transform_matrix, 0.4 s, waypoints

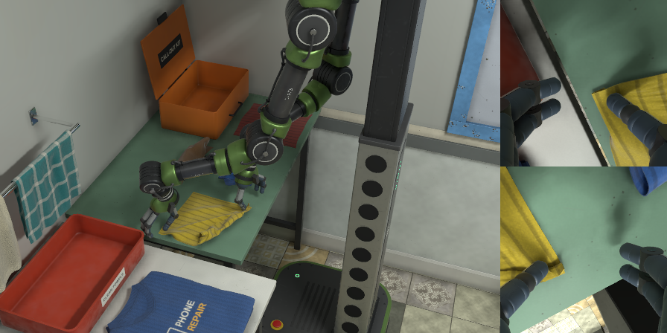R 271 104 29, -7 -23 -97, -29 -92 24, 70, tips 0 -44 145, 12 43 147, -12 43 146. L 495 351 25, 23 14 -96, -49 -84 -24, 44, tips 0 32 146, 12 -30 147, -12 -30 147. Base. Camera -278 1647 1401, 27 -75 -60, -94 -34 1
right matrix: 0.954 -0.292 -0.072 0.271 -0.301 -0.925 -0.233 0.104 0.002 0.244 -0.970 0.029; gripper: 0.070; thumb: 0.000 -0.044 0.145; index: 0.012 0.043 0.147; middle: -0.012 0.043 0.146
left matrix: 0.840 -0.490 0.232 0.495 -0.528 -0.838 0.140 0.351 0.125 -0.240 -0.963 0.025; gripper: 0.044; thumb: 0.000 0.032 0.146; index: 0.012 -0.030 0.147; middle: -0.012 -0.030 0.147
base: 0.000 0.000 0.000

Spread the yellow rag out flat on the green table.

right matrix: 0.958 -0.279 -0.069 0.252 -0.287 -0.929 -0.234 0.102 0.002 0.244 -0.970 0.028
left matrix: 0.840 -0.491 0.231 0.494 -0.528 -0.836 0.145 0.350 0.122 -0.244 -0.962 0.022; gripper: 0.050; thumb: 0.000 0.037 0.147
